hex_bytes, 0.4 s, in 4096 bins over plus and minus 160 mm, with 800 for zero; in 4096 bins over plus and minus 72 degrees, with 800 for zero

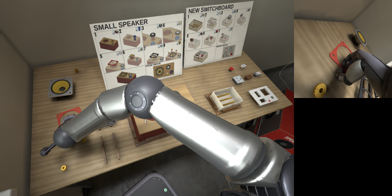R -252 633 213, 0 100 0, -45 0 89, 2, tips 15 27 90, 16 47 91, 5 37 62, -8 34 55. Base. Camera 630, 8 85 52, 100 -9 0

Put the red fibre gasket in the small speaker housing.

800800800800800800FFF7FF8437F28027E17EA8017FF7E07FE8027EC800800800
